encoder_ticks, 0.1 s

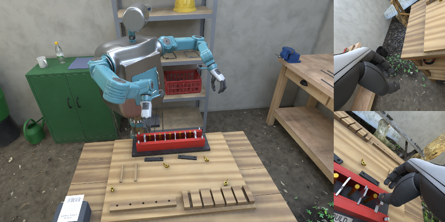R joints 99 24 -118 140 65 -109 171, 319 -179 1015, 5 -3 -100, 60 -80 5, 23, tips 15 28 125, 22 66 125, 4 66 125. L joints 48 80 -51 131 52 -66 54, 421 331 1057, 0 0 -100, -100 0 0, 23, tips 15 -28 124, 22 -66 125, 5 -66 125. Torso joints 395. Base. Camera 1002 -763 1716, -57 60 -56, 74 67 -3
3176,2323,705,3636,2793,807,3990,23,15,28,125,22,66,125,4,66,125,2598,2959,1470,3533,2636,1294,2661,23,15,-28,124,22,-66,125,5,-66,125,395,0,0,2048

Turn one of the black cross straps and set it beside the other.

3221,2317,702,3647,2832,827,3995,24,15,27,125,22,66,125,4,66,125,2600,2959,1472,3534,2638,1291,2660,24,15,-28,125,22,-66,125,5,-67,125,394,0,0,2048
